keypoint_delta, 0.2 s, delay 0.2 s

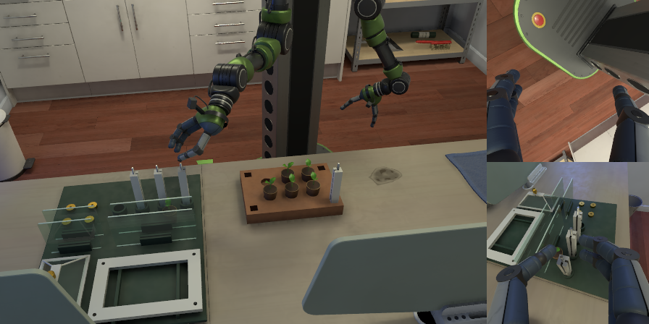R -185 692 906, -74 58 -35, -43 0 90, 32, tips 0 -25 145, 12 24 146, -12 24 146. L 474 1078 1642, -31 94 13, -86 -34 38, 126, tips 0 75 145, 12 -74 147, -12 -74 147. Base. Camera 1640, -2 63 78, 100 3 0

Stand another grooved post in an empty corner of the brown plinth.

R411508452471499545498499554t500501500i500500500m500500500 L500500500 B500500500
